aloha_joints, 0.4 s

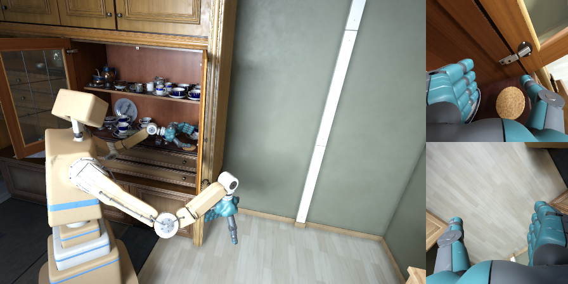R joints 48 44 75 -139 117 93, 621 -463 716, -1 0 -100, 0 100 0, 156, tips 0 -96 181, 43 93 184, 14 93 184, -14 93 184, -43 93 184. L joints 35 38 99 51 -46 45, 785 254 888, 89 -39 -24, -45 -66 -61, 103, tips 0 67 181, 43 -62 183, 14 -62 183, -14 -62 183, -43 -62 183. Torso joints 285. Camera 13 -1235 1618, 50 76 -41, 85 -53 6
[0.616, 0.666, 1.723, 0.897, -0.799, 0.779, 0.66, 0.000, 0.067, 0.181, 0.043, -0.062, 0.183, 0.014, -0.062, 0.183, -0.014, -0.062, 0.183, -0.043, -0.062, 0.183, 0.838, 0.767, 1.316, -2.431, 2.042, 1.624, 1.00, 0.000, -0.096, 0.181, 0.043, 0.093, 0.184, 0.014, 0.093, 0.184, -0.014, 0.093, 0.184, -0.043, 0.093, 0.184, 0.285]

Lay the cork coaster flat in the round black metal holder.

[0.785, 0.714, 1.414, 1.224, -1.062, 0.732, 0.59, 0.000, 0.062, 0.181, 0.043, -0.057, 0.183, 0.014, -0.057, 0.183, -0.014, -0.057, 0.183, -0.043, -0.057, 0.183, 0.838, 0.768, 1.316, -2.429, 2.042, 1.624, 1.00, 0.000, -0.096, 0.181, 0.043, 0.093, 0.184, 0.014, 0.093, 0.184, -0.014, 0.093, 0.184, -0.043, 0.093, 0.184, 0.285]
